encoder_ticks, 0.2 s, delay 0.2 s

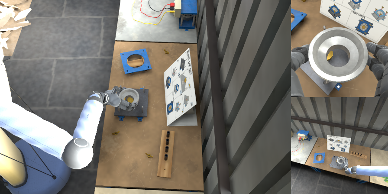R joints 88 54 -126 121 -8 -50 -161, 780 -234 187, 75 15 -64, 20 -98 1, 114, tips 0 -72 177, 15 66 178, -15 64 178. Torso joints 927. Base. Camera 500 -1226 1811, 20 50 -84, 93 -38 -1
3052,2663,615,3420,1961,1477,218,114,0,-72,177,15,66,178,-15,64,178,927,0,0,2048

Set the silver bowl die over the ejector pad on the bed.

3013,2598,611,3341,2027,1556,142,99,0,-45,178,15,44,178,-15,45,178,927,0,0,2048
